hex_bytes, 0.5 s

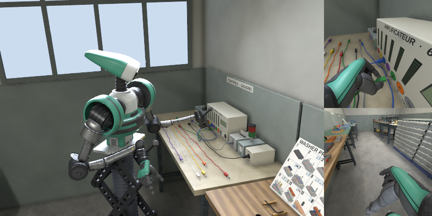R -60 759 1149, 56 80 -22, -37 1 -93, 72, tips 15 -12 123, 15 106 124, 6 43 74, -10 40 66, -22 39 60. L 331 793 1944, 57 81 12, 21 0 -98, 2, tips 16 -34 124, 16 -56 125, 7 -45 63, -10 -43 56, -22 -42 51. Base. Camera 850, -1 30 95, 100 5 0

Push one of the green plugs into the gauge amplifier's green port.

8008008008008008004168008008008008008008008008008008008008008008008357FA824800800800FFF800800800800800800800800800800800800800800800800800800
